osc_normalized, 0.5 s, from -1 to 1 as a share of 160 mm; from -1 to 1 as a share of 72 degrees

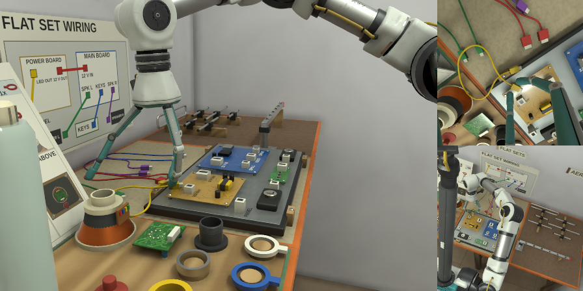R 618 121 790, -6 -3 -100, -89 -46 7, 105, tips 0 -138 177, 17 10 199, -17 10 199. Base. Camera 321 669 1042, 32 -90 -29, -94 -33 1

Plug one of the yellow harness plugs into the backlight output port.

[-0.004, -0.001, -0.021, -0.001, 0.004, 0.002, -0.21, 0.000, 0.000, 0.000, 0.000, 0.000, 0.000, 0.000, 0.000, 0.000, 0.000, 0.000, 0.000]
